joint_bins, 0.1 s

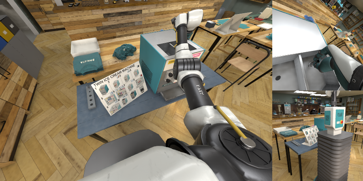R joints 73 30 41 -2 -76 18, 628 -592 1102, 4 -3 -100, 73 -68 5, 4, tips 16 37 124, 24 55 126, 6 57 125, -10 43 56, -22 42 51. Torso joints 358. Base. Head -20 52. Camera 78 -31 1451, 56 -21 -80, -34 -94 1

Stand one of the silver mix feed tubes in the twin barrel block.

126 128 129 129 128 128 0 128 128 128 128 128 128 128 128 128 128 128 128 128 128 128 128 128 128 128 128 128
